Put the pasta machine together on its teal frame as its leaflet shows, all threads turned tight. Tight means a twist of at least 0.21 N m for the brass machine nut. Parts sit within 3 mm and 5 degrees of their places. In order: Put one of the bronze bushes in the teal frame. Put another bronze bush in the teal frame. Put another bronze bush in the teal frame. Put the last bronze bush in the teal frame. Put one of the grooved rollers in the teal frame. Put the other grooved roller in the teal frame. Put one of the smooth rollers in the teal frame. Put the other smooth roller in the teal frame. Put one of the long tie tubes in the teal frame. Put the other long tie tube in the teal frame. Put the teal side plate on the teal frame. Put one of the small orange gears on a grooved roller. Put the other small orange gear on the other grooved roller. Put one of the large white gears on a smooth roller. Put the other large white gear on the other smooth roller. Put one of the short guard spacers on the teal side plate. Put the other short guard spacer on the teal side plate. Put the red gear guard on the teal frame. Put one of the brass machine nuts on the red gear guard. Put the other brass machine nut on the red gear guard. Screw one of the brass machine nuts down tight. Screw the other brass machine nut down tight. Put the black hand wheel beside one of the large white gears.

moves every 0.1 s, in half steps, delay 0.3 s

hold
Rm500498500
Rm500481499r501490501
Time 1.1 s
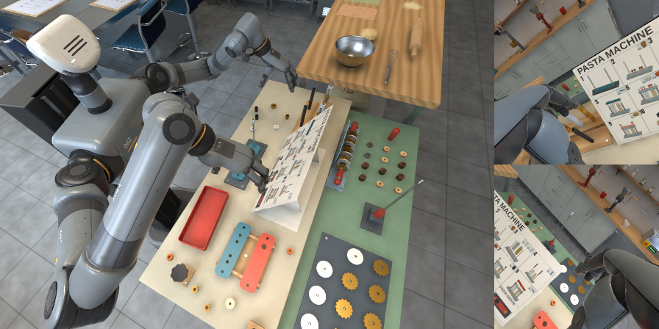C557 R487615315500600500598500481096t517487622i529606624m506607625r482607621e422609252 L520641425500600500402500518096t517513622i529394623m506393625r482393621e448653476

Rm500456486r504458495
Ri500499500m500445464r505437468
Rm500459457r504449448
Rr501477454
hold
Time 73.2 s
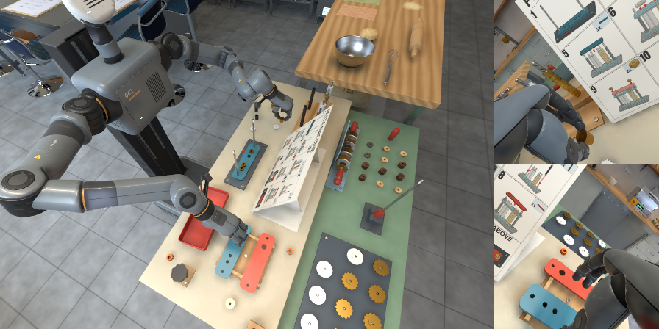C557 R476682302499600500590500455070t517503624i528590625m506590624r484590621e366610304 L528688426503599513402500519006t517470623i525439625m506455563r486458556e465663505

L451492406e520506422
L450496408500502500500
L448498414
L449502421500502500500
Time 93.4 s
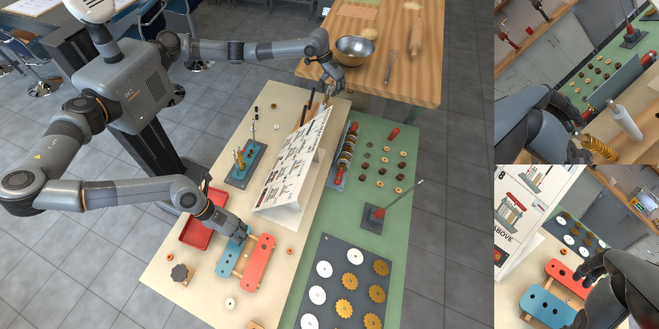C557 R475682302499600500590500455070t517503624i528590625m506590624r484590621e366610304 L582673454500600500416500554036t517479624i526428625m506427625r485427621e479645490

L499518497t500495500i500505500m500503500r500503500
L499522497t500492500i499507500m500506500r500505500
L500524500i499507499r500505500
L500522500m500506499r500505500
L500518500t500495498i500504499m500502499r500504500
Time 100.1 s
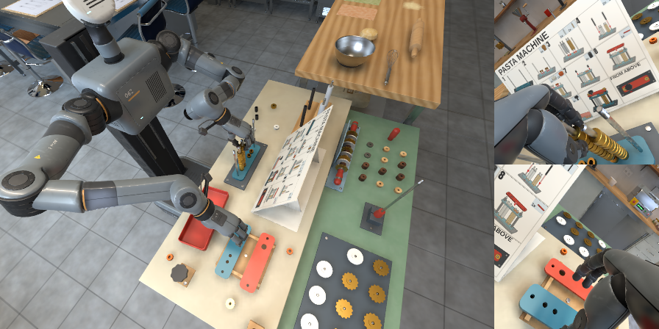C557 R476682302499600500590501455070t517503624i528590625m506590624r484590621e366610304 L485673379501600501402500518013t516466623i525437625m506438623r486442621e474661466

hold
hold
L498506503498500499500
L497514505497500498500t502489497i499510497
L497516505t501496499i500503499m500501500
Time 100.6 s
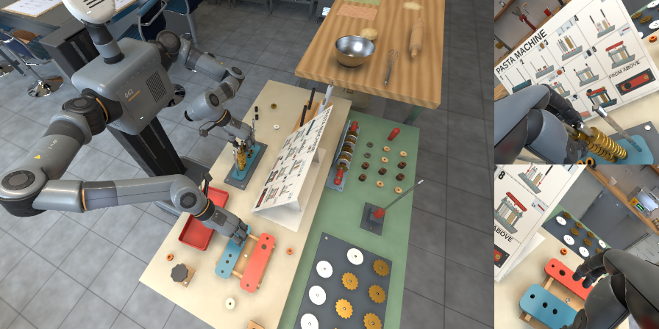C557 R476682302499600500590501455070t517503624i528590625m506590624r484590621e366610304 L485675379501600501402500518013t516466623i525437625m506438623r486442621e474661466

L498514503t500501500i500499500m500499500
L500508500t500501500i500499500m500498500r500498500
L500502500t500502500i500498500m500498500r500497500
Lt500502500i500498500m500497500r500496500
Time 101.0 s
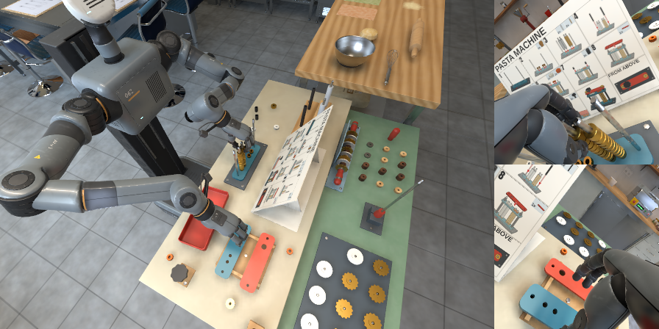C557 R476682302499600500590501455070t517503624i528590625m506590624r484590621e366610304 L485678380502600499402502518014t516467623i525436625m506438624r486442621e473663468

Lt500506500i501495500m500494500r499493500
L500500500t500507500r499490500
Lm500496501
hold
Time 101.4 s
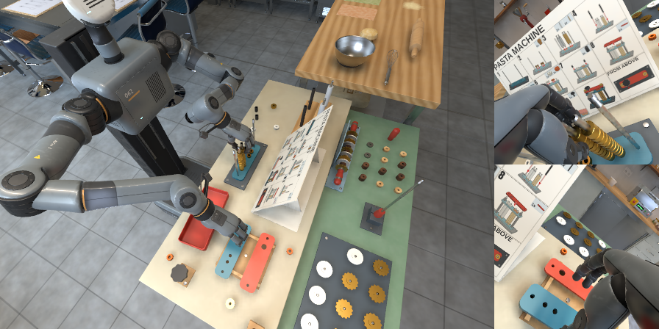C557 R475682302499600500590500455070t517503624i528590625m506590624r484590621e366610304 L485678380502600500402502518019t516470623i525434625m506435624r486439621e473663468

hold
Lt501501501
hold
hold
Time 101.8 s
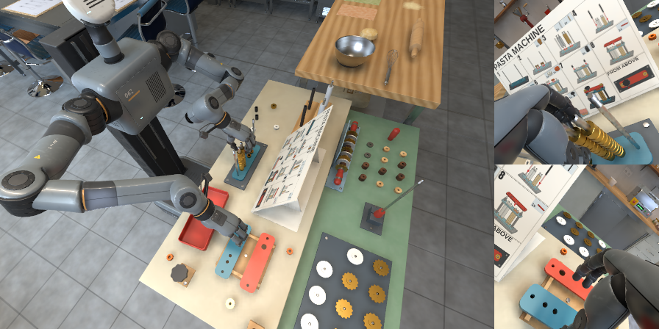C557 R476682302499600500590500455070t517503624i528590625m506590624r484590621e366610304 L485678380502600500402502518031t517477623i526430625m506430625r485429621e473663468

L500482500t500505500i501495500m500495500r500495500
L500460500
L501438503e524454492
L504420505e542414501
L514408511e544396509
L525406521e535400520
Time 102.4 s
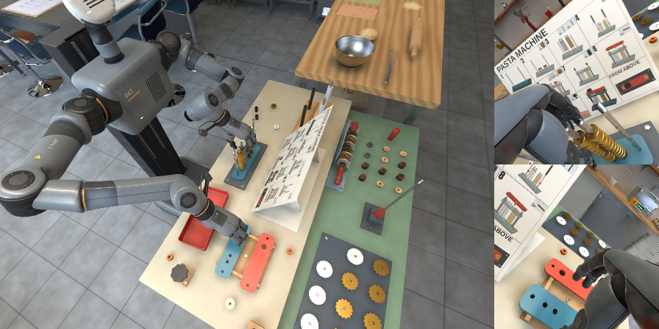C557 R476682302499600500590501455070t517503624i528590625m506590624r484590621e366610304 L485673380501600499402501518039t517481624i526426625m506425625r485425621e475659467

L538414534e524406540
L550424544e516406560
L561440554e506408575
L569456559500498500500e495418585
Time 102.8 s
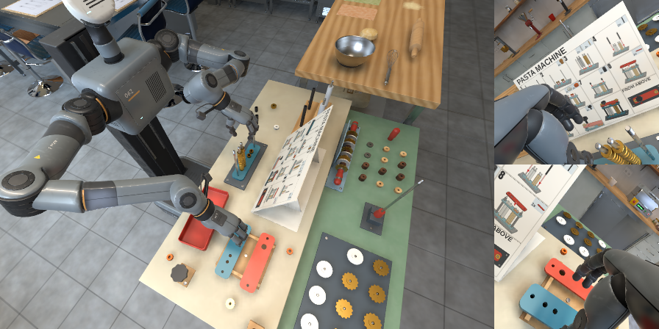C557 R475682302499600500590501455070t517503624i528590625m506590624r484590621e366610304 L489653383502600499402502518041t517482624i526425625m506425625r485425621e483637472

L575472565e486450577
L578486567e483482575
L579496566
L579504566
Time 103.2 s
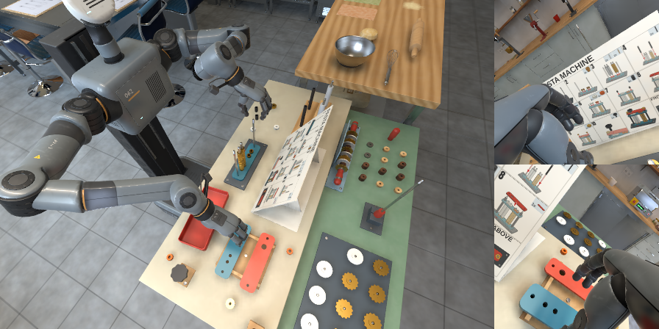C557 R475682302499600500590501455070t517503624i528590625m506590624r484590621e366610304 L503641395502600500402502517041t517482624i526425625m506425625r485425621e483620489

L579510566
L576514566
L576516566
L577518565500498500500
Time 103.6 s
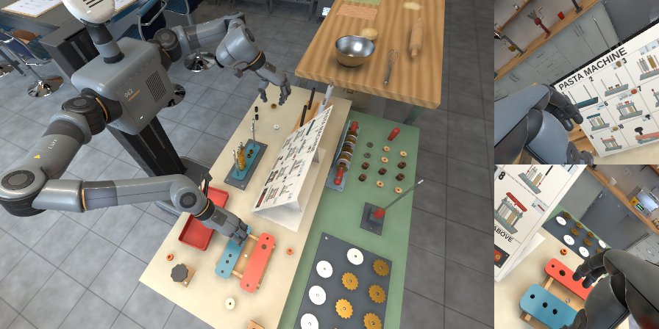C557 R476682302499600500590500455070t517503624i528590625m506590624r484590621e366610304 L520641410501600500402501517041t517482624i526425625m506425625r485425621e478620502

L579518566
L577520565
L576520566
L576518566498498499500
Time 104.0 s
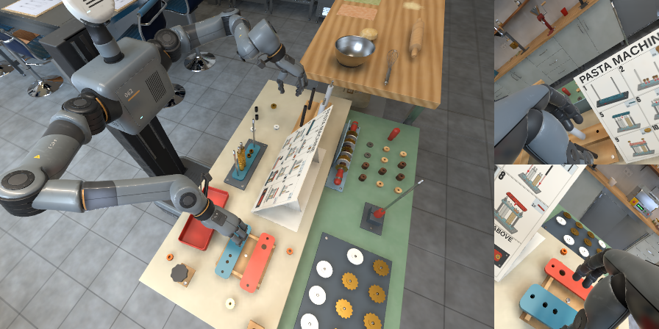C557 R475682302499600500590500455070t517503624i528590625m506590624r484590621e366610304 L537645424501600500401501517041t517482624i526425625m506425625r485425621e475621510

L576518566
L577518565500498500500
L577518565500496500500
L577518565501496498500
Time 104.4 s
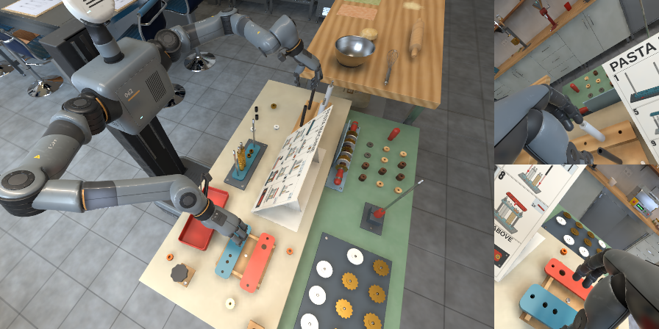C557 R476682302499600500590500455070t517503624i528590625m506590624r484590621e366610304 L554649439501600499401501516041t517482624i526425625m506425625r485425621e473622512

L577520565501496498500
L576520563500494500500
L573530560500490500500
L566542552501488498500
